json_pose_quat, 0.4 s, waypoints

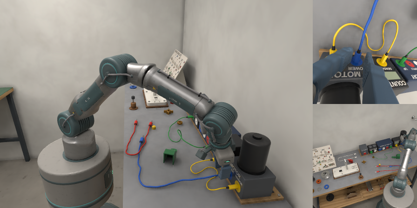R 642 -271 75, 19 32 -93, -15 94 30, 28. Base. Camera 425 -893 586, -2 92 -40, 100 2 0
{"arm": {"position": [0.642, -0.271, 0.075], "rotation": [0.108, -0.060, 0.980, 0.159], "gripper": 0.028}, "base": [0.000, 0.000, 0.000]}

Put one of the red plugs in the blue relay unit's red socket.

{"arm": {"position": [0.589, -0.213, 0.122], "rotation": [0.091, -0.166, 0.967, 0.170], "gripper": 0.034}}
